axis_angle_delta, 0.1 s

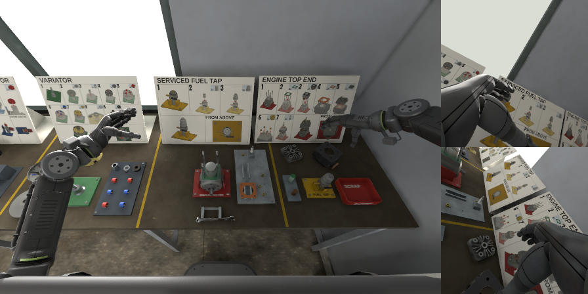R 550 -426 182, 9 8 -99, 64 76 12, 81, tips 12 -18 100, 18 96 100, 4 97 101, -10 97 98, -24 94 81. L 504 254 299, 38 -90 -22, -92 -35 -17, 81, tips 13 10 103, 18 -89 104, 3 -89 105, -11 -90 102, -24 -88 86. Base. Head 0 53. Camera 127 -1 677, 60 0 -80, 0 -100 0

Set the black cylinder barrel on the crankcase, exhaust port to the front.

right position: 1.3 -6.0 -1.7; rotation: 0.14 -0.12 -0.98 7.6; thumb: 0.0 0.0 0.0; index: 0.0 0.0 0.0; middle: 0.0 0.0 0.0; ring: 0.0 0.1 0.0; little: 0.0 0.0 0.0
left position: 0.0 0.0 0.0; rotation: -0.44 -0.89 -0.14 0.1
base: 0.0 0.0 0.0
